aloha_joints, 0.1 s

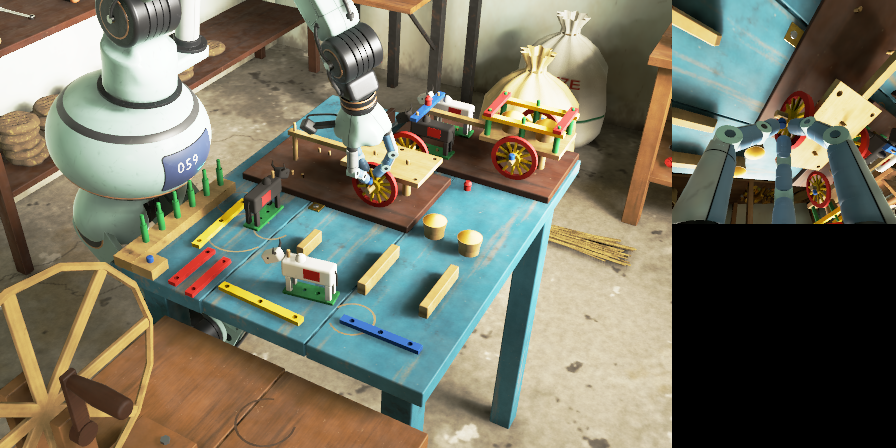R joints 7 25 105 22 43 -114, 458 -1 104, 1 24 -97, 1 97 24, 12, tips 0 -14 146, 12 7 146, -12 7 146. Torso joints 224. Base. Camera 1020 -1065 849, -41 70 -58, 86 51 -1
[0.129, 0.444, 1.837, 0.392, 0.755, -1.986, 0.09, 0.000, -0.014, 0.146, 0.012, 0.007, 0.146, -0.012, 0.007, 0.146, 0.224, 0.000, 0.000, 0.000]

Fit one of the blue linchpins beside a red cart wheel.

[0.120, 0.437, 1.837, 0.362, 0.754, -1.953, 0.10, 0.000, -0.015, 0.146, 0.013, 0.008, 0.147, -0.013, 0.008, 0.146, 0.224, 0.000, 0.000, 0.000]
